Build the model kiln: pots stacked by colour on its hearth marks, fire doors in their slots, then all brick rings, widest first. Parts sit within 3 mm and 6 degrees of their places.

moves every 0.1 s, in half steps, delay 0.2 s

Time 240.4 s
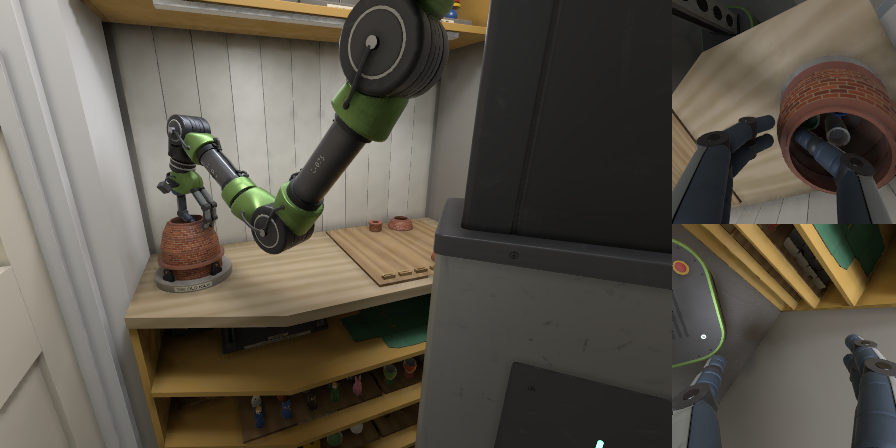C519 R619628389510589545539455580126t500425646i512574647m488574647e623569292 L412568445527596490410529532021t500520645i512482646m488481647e473555402

L485458505
L484448506501502503500
L497434507508502512500
L517426511515504521500
L552430526521510528500
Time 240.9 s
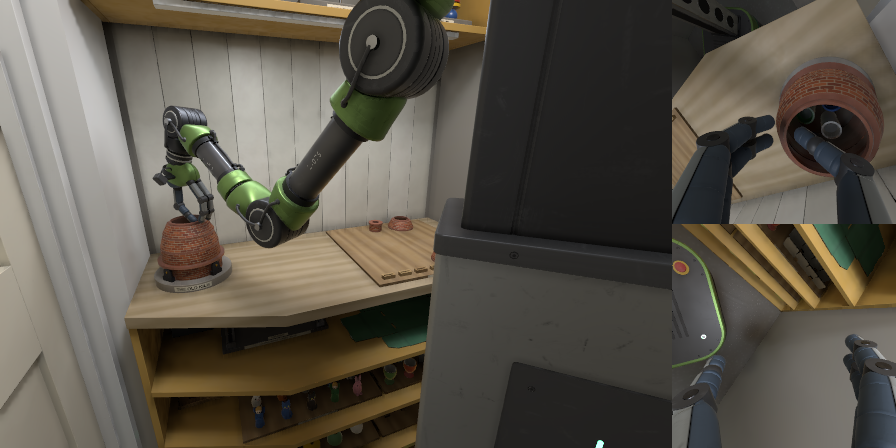C519 R619628389510589545539455580126t500425646i512574647m488574647e623569292 L410561446527596490410528533021t500520645i512481646m488481647e469551405

L584446544521518528500
L607474560519524521500
L615500568515524515500
L618518569513524510500
L618528569511524505500
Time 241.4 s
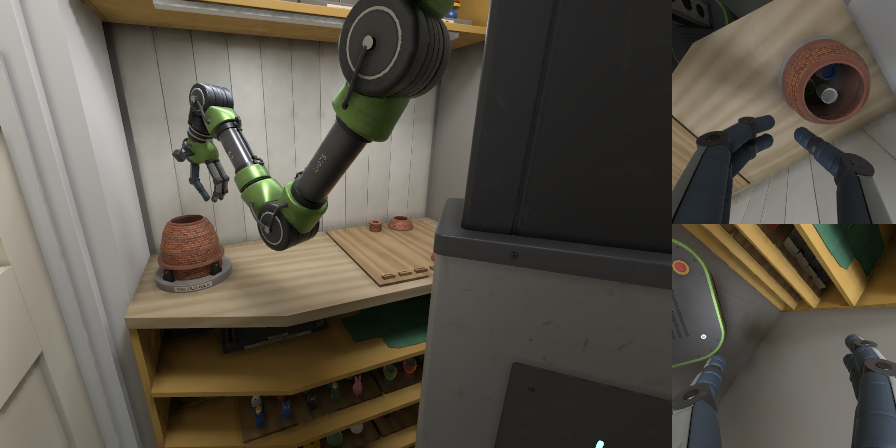C519 R619628389510589545539455580126t500425646i512574647m488574647e623569292 L424550454508600502411506545021t500520645i512481646m488481647e481558406

L618530569506524500500
L616530569502524496500
L616530570497522492500
L616530570494522489500
L618532571488522486500
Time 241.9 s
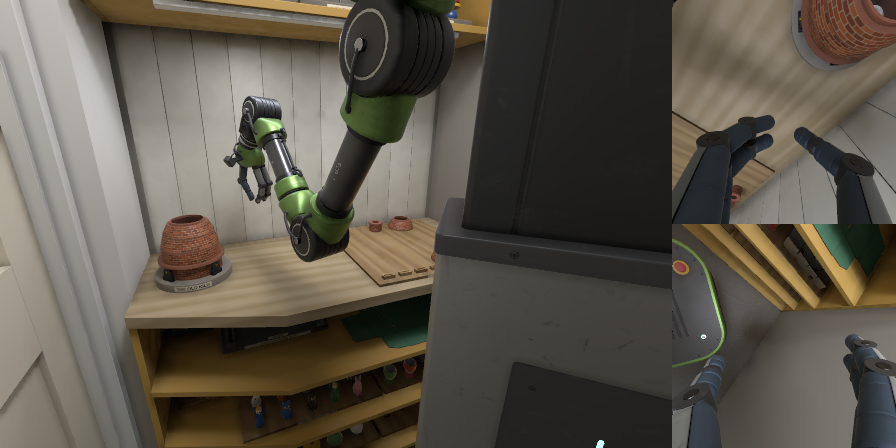C519 R619628389510589545539455580126t500425646i512574647m488574647e623569292 L449557470506600506420501560021t500520645i512481646m488481647e495563408

L616530570485520485500
L615530572482520486500
L615530572481520488500
L618530571482520490500
L618528571488520493500
